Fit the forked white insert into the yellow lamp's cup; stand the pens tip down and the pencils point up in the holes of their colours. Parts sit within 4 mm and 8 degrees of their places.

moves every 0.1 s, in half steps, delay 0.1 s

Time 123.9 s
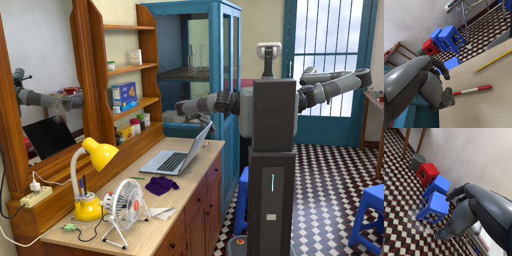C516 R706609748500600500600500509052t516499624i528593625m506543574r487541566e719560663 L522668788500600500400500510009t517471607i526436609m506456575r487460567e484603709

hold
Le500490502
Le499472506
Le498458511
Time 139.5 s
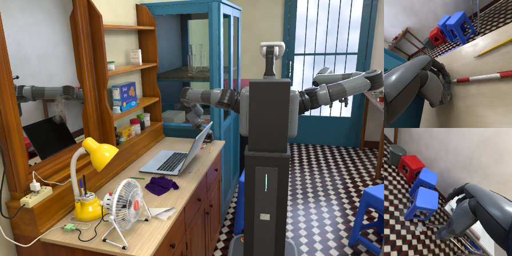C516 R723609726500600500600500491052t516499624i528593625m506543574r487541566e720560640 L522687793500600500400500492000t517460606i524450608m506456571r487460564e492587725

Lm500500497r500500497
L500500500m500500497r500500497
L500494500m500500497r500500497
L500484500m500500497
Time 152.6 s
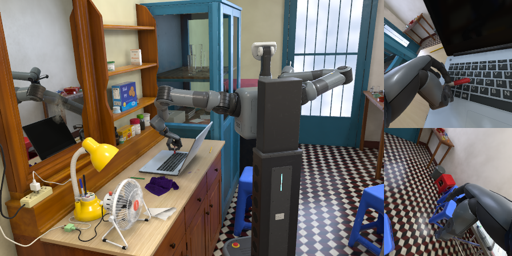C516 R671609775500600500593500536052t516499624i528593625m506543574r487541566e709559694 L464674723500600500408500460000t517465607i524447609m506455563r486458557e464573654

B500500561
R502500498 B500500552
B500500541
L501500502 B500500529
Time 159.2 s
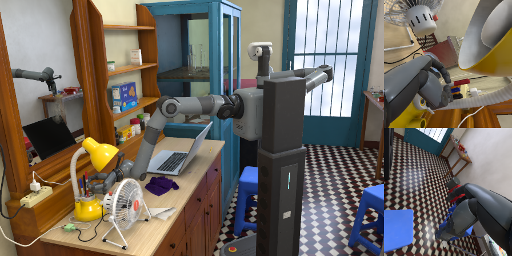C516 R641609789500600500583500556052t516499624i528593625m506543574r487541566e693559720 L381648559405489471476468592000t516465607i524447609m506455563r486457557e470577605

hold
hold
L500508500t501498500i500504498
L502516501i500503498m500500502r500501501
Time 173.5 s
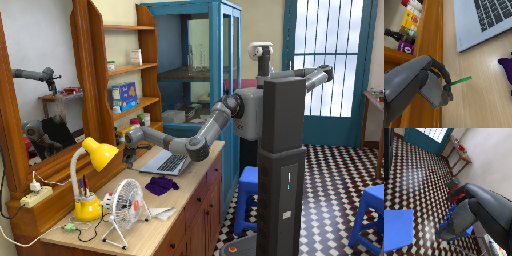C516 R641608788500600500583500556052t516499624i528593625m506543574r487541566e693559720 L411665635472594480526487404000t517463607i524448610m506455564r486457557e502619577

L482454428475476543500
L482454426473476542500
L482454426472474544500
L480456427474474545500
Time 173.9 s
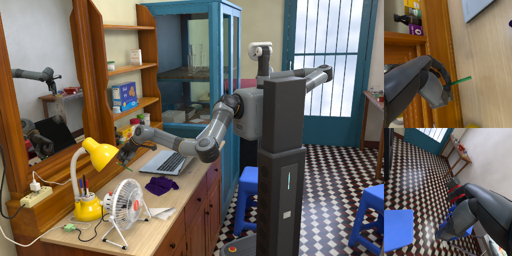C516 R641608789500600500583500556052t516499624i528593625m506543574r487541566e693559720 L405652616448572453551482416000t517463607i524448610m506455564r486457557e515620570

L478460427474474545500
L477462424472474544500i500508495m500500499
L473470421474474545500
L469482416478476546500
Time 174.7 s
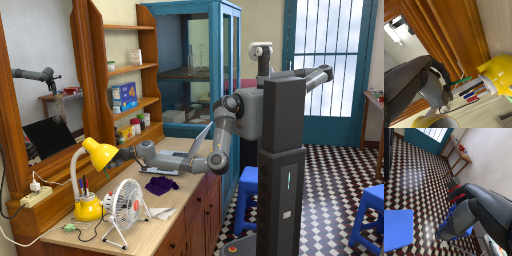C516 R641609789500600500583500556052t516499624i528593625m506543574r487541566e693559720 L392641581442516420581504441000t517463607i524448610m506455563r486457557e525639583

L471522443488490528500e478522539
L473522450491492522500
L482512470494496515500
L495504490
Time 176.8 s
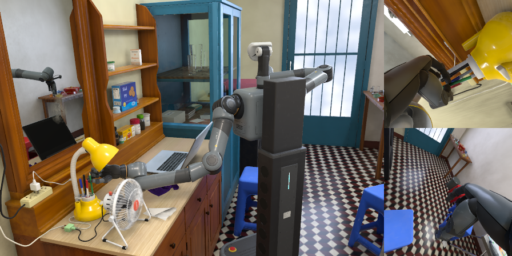C516 R641609789500600500583500556052t516499624i528593625m506543574r487541566e693559720 L385646562445497416582516446000t517463607i524448610m506455563r486457557e519641587

L500508500
L500512500
L500516500
L500514500
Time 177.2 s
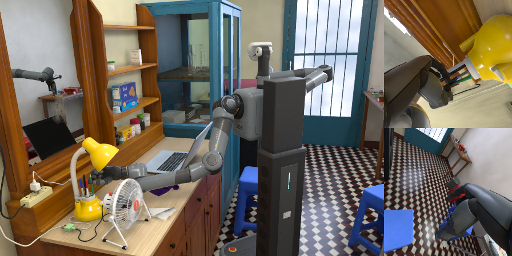C516 R641609789500600500583500556052t516499624i528593625m506543574r487541566e693559720 L385649562445497416582516446000t517463607i524448610m506455563r486457557e519640586

L500510500
hold
hold
Lt503494498i499508494
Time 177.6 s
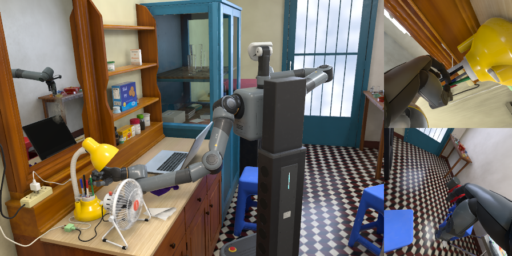C516 R641609789500600500583500556052t516499624i528593625m506543574r487541566e693559720 L385650562445497416582516445000t516463607i524448609m506455563r486457557e519640586

hold
L500506500
L500510500
L500512500
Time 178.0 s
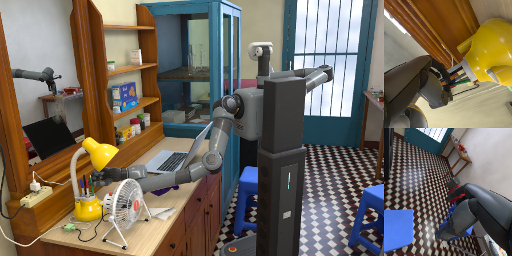C516 R641609789500600500583500556052t516499624i528593625m506543574r487541566e693559720 L385650562445497416582516445000t516463608i524448609m506455563r486457557e519640586

hold
hold
hold
L500486500
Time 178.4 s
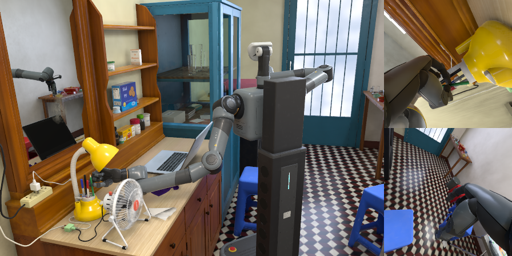C516 R641609789500600500583500556052t516499624i528593625m506543574r487541566e693559720 L385651562445497416582516445000t516463608i524448609m506455563r486457557e519640586

L500474500e503510509
L498478499
L500492500
hold
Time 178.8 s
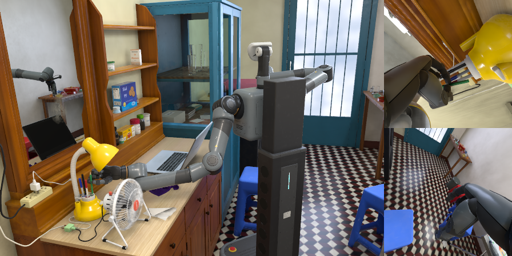C516 R641609789500600500583500556052t516499624i528593625m506543574r487541566e693560720 L385648562445498416582516446000t517463608i524448609m506455563r486457557e519641587

hold
L500508500
L500516500
L500518500
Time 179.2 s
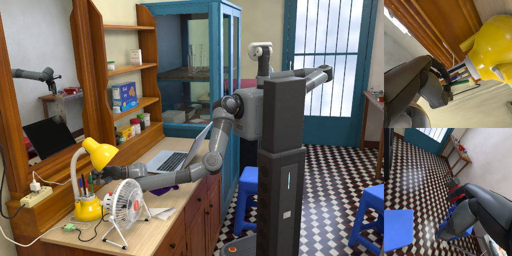C516 R641608789500600500583500556052t516499624i528593625m506543574r487541566e693560720 L385648562445497416582516445000t517463608i524448609m506455563r486457557e519641587

L501518498
hold
L500504500
hold
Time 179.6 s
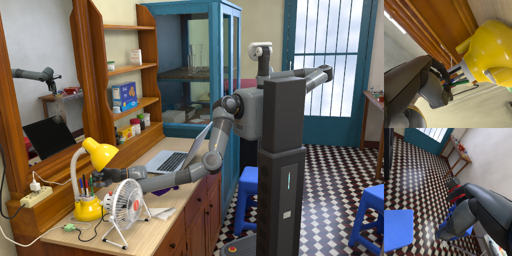C516 R641609789500600500583500556052t516499624i528593625m506543574r487541566e693559720 L385651562445497416582516445000t517463608i524448609m506455563r486457557e519640586

hold
hold
L501492498
L501482498
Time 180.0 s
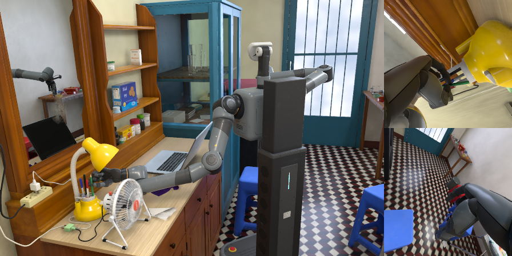C516 R641609789500600500583500556052t516499624i528593625m506543574r487541566e693560720 L385651562445497416582516445000t517463608i524448609m506455563r486457557e519640586

hold
L499494502
hold
hold
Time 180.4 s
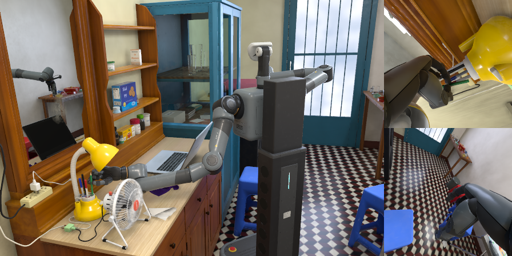C516 R641609789500600500583500556052t516499624i528593625m506543574r487541566e693560720 L385649562445497416582516445000t517463608i524448609m506455563r486457557e519641587

L495502503505498512500
L490502505511498520500
L490500505508500515500
hold
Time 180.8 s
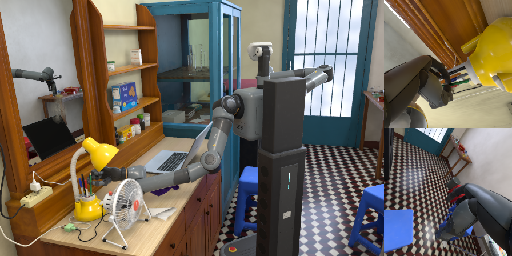C516 R641608789500600500583500556052t516499624i528593625m506543574r487541566e693560720 L384649563446496416581526447000t517463608i524448609m506455563r486457557e517640586

hold
L502500501
Lt504493497
hold
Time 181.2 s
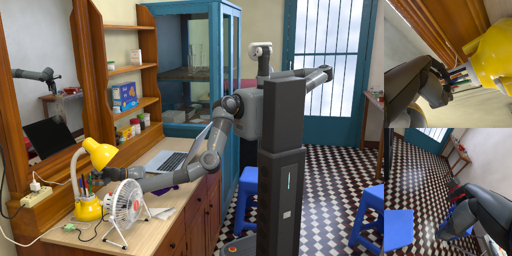C516 R641609789500600500583500556052t516499624i528593625m506543574r487541566e693560720 L384649563446496416581527447000t517463608i524448609m506455563r486457557e516639586

hold
L499502502
L499506502
L500512500
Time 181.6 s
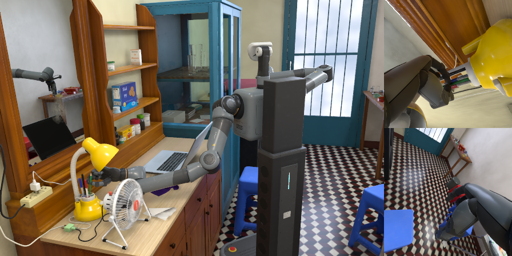C516 R641609789500600500583500556052t516499624i528593625m506543574r487541566e693560720 L384649563446496416581527447000t518463608i524448609m506455563r486457557e516639586

L498514499
L498516499
L500516500
hold
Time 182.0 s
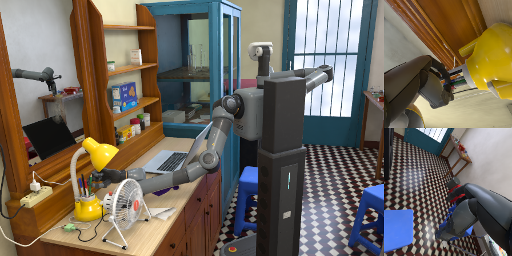C516 R641609789500600500583500556052t516499624i528593625m506543574r487541566e693559720 L384651564446496416580527447000t518463608i524448609m506455563r486457557e515639586

hold
hold
hold
L500500500
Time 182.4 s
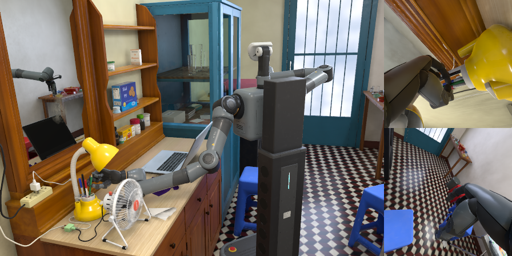C516 R641609789500600500583500556052t516499624i528593625m506543574r487541566e693560720 L384652564446496416580527447000t518463608i524448609m506455563r486457557e515639586

L500492500
L500484500
L500482500
L501488498
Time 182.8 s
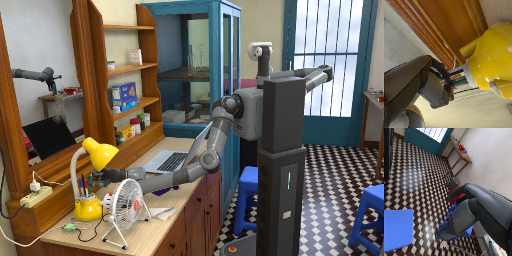C516 R641608789500600500583500556052t516499624i528593625m506543574r487541566e693560720 L384649564446496416581527447000t519463608i524448609m506455563r486457557e516639586

Lt501493497
hold
hold
L499506502500500487500
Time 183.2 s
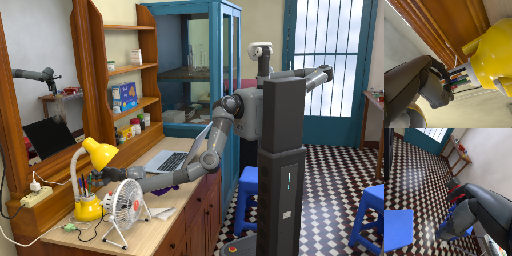C516 R641608789500600500583500556052t516499624i528593625m506543574r487541566e693560720 L384649563446496416581527447000t518463608i524448609m506455563r486457557e516639586

L499508502496500478500
L499506502496500484500
hold
hold
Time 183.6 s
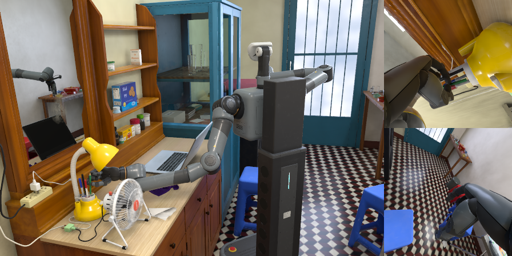C516 R641609789500600500583500556052t516499624i528593625m506543574r487541566e693560720 L383650564446500416583517447000t518463608i524448609m506455563r486457557e517642589

hold
hold
L500502500
L500506500
L500508500
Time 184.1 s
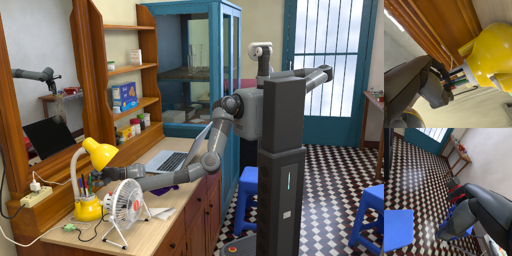C516 R641609789500600500583500556052t516499624i528593625m506543574r487541566e693560720 L383651564446500416583517447000t518463608i524448609m506455563r486457557e517642589

L500510500
L500510500
hold
hold
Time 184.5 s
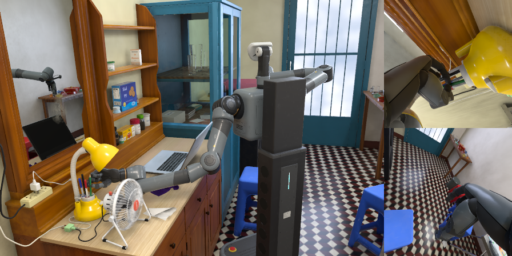C516 R641609789500600500583500556052t516499624i528593625m506543574r487541566e693560720 L383653564446500416583517447000t518463608i524448609m506455563r486457557e517641588

hold
L501504498
L501508498
L500506500
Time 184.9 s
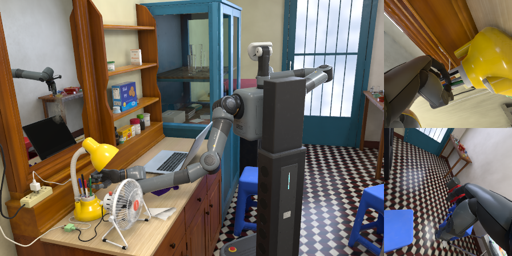C516 R641609789500600500583500556052t516499624i528593625m506543574r487541566e693560720 L383654563446500416583517447000t518463608i524448609m506455563r486457557e516641588

L500502500
hold
hold
L500506500
L500514500
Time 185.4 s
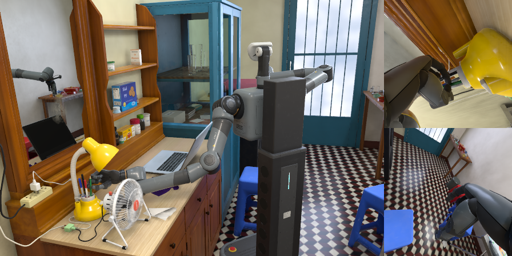C516 R641609789500600500583500556052t516499624i528593625m506543574r487541566e693560720 L383654563446500416583517447000t518463608i524448609m506455563r486457557e516641588

L501516498
L501514498
L500508500
L500502500
